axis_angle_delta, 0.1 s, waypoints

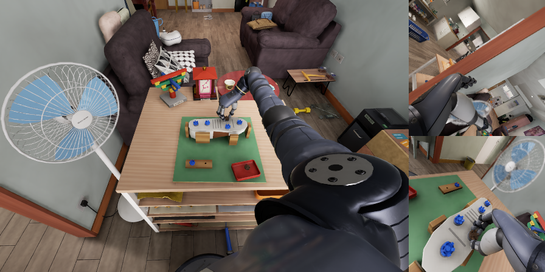R 550 -515 892, 0 0 -100, 34 94 0, 18, tips 12 30 125, 26 64 126, 5 61 126, -10 43 56, -22 42 51. L 459 420 1292, 52 -84 13, -85 -52 3, 96, tips 15 12 123, 21 -106 124, 4 -106 125, -13 -107 122, -28 -104 102. Base. Head -37 49. Camera 113 -47 1467, 53 -40 -75, -60 -80 0

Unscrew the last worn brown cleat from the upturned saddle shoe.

right position: 0.0 -0.1 0.0; rotation: -0.25 0.09 -0.96 0.9; gripper: 2.9; thumb: 0.1 -0.5 0.0; index: -0.1 0.6 -0.1; middle: 0.1 0.8 0.0; ring: 0.0 -0.1 0.2; little: 0.1 -0.2 0.3
left position: -0.1 0.0 0.1; rotation: 0.52 -0.80 -0.29 0.1
base: 0.1 0.0 0.0
head: 0.9 -0.1
